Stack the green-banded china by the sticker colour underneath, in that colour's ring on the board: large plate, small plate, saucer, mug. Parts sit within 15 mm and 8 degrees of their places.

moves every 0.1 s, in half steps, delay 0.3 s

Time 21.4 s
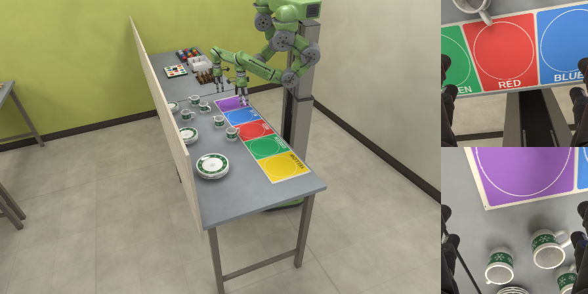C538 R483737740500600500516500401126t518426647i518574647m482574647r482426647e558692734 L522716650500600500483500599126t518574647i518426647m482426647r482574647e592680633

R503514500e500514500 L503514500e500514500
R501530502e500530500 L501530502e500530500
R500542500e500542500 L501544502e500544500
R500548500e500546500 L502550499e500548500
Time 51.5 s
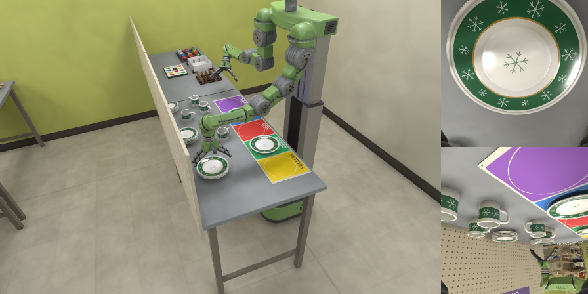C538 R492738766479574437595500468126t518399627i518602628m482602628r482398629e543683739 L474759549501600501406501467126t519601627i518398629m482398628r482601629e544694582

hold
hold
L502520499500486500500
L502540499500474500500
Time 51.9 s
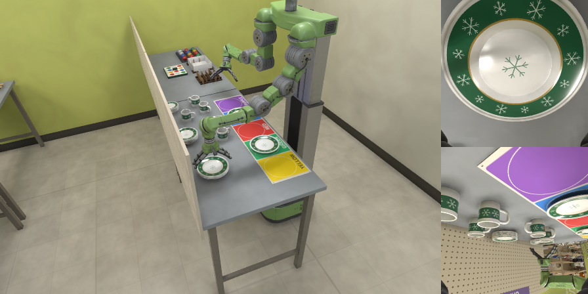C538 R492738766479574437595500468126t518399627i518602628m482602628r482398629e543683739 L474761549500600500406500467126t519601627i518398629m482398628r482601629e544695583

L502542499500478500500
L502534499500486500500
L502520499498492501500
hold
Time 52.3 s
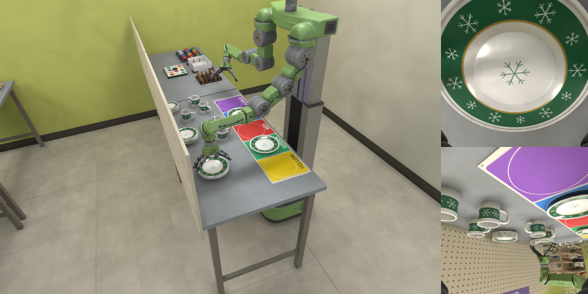C538 R492738766479574437595500468126t518399627i518602628m482602628r482398629e543683739 L474767549500600500410500456126t519601627i518398629m482398628r482601629e543695582

hold
Lt500497502i500503502m500503502r500497502
Lt500492507i500509506m500510506r500490506
Lt500488510i500512508m500513509r500487509
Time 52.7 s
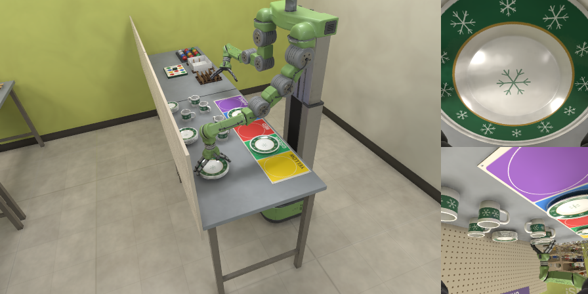C538 R492738766479574437595500468126t518399627i518602628m482602628r482398629e543683739 L474771549500600500412500452126t519601627i518398629m482398628r482601629e543696582

Lt500488510i500512507m500513508r500488508
Lt500495504i500498499m500501501r500500499
Lt500497501i500503502m500506504r500496502
Lt500494502i500510506m500513507r500490505
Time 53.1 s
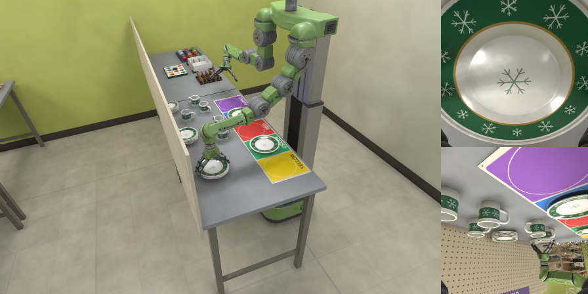C538 R492738766479574437595500468126t518399627i518602628m482602628r482398629e543683739 L474770549500600499412500452126t519592635i518406634m482405634r482593635e543696582

Lt500491504i500516509m500517510r500486508
Li500514508m500516509
Lr500486507
hold
Lt499492504
hold
L503500500
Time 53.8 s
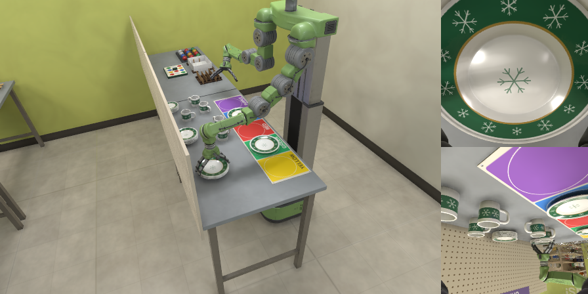C538 R492738766479574437595500468126t518399627i518602628m482602628r482398629e543683739 L474770549500600500412500452126t519591635i518407635m482406634r482591635e543696582

L503494500
L502484499
L503468498
L504452499501500502500
L511440509506502501500i500511506m500514507
L521434519509502499500
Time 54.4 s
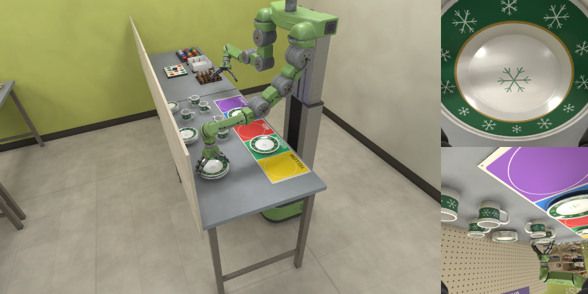C538 R492738766479574437595500468126t518399627i518602628m482602628r482398629e543683739 L474767549500600500412500452126t519591635i518408635m482407635r482591635e543696583

L536440536517502500500
L550446553524504500500
L560452563530504498500
L562456566532504499500
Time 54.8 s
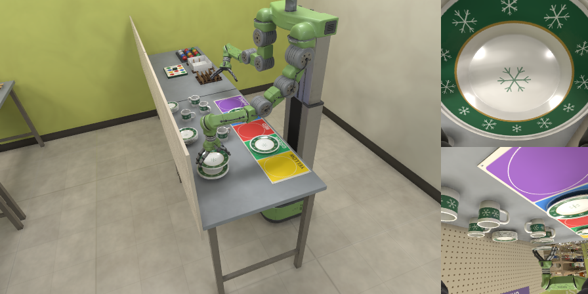C538 R492738766479574437595500468126t518399627i518602628m482602628r482398629e543683739 L477756553500600504412502453126t519591635i518408635m482407635r482591635e546696583

L559460566532504499500
L555462559529504499500
L548468549526504499500
L539476541522504499500
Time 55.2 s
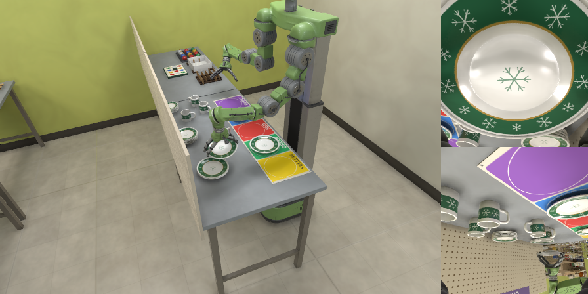C538 R492738766479574437595500468126t518399627i518602628m482602628r482398629e543683739 L491745569500596527410512457126t519591635i518408635m482408635r482591635e558698587

L522486524t499491505m500512507r500486508
hold
hold
L503500498503500500500
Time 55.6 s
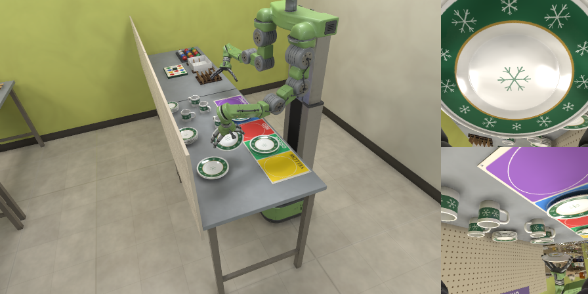C538 R492738766479574437595500468126t518399627i518602628m482602628r482398629e543683739 L498740578500592540409517461126t519591635i518408635m482408635r482591635e564696590

L503498498503500500500
hold
hold
hold
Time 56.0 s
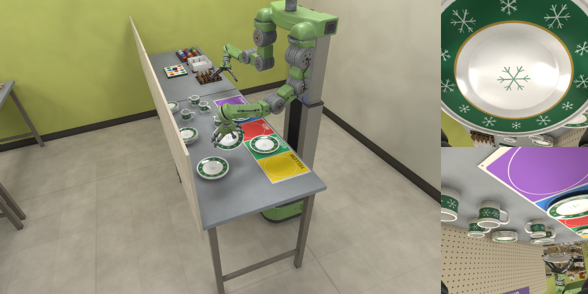C538 R492738766479574437595500468126t518399627i518602628m482602628r482398629e543683739 L498740578500591541409518462126t519591635i518407635m482407635r482591636e564696589

hold
L504498499i500512507r500487507
hold
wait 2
B497497500
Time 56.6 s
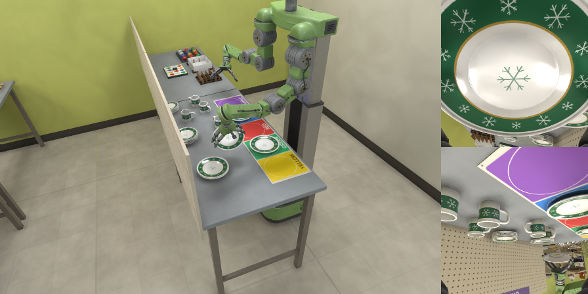C538 R492738766479574437595500468126t518399627i518602628m482602628r482398629e543683739 L498740578501591541409518462126t519591635i518407635m482407635r482591636e564696589

B488489500
Lr500488506 B477479500
B471474500
B473475500
L504492509 B482483500
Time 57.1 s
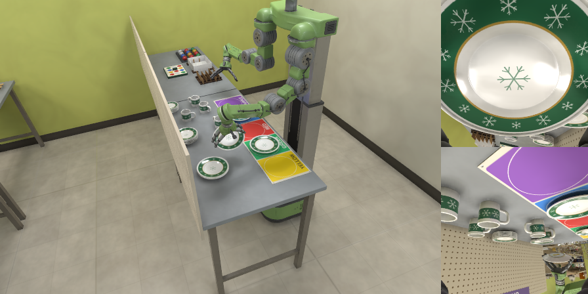C538 R493738768479575437595500468126t518399627i518602628m482602628r482398629e546683744 L500741580501591542410519462126t519591635i518407635m482407635r482591636e568696595

hold
hold
hold
hold
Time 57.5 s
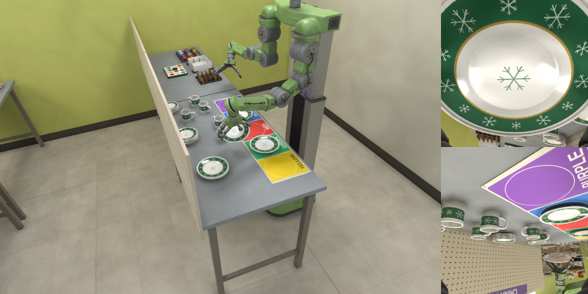C538 R501738783478574436595500468126t518399627i518602628m482602628r482398629e551683754 L508739595500591541409517461126t519591635i518407635m482407635r482591636e573696605

hold
hold
hold
hold
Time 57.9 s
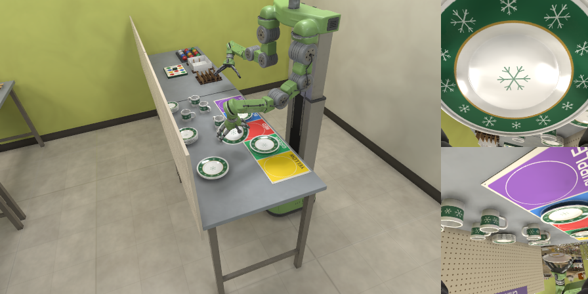C538 R499738779479575437595500468126t518399627i518602628m482602628r482398629e551683753 L506741591501591542410519461126t519591635i518407635m482407635r482591636e572696604

hold
Lt500491505i500513507m500511506r500489506
L512504489498500501500
L536508479494502502500
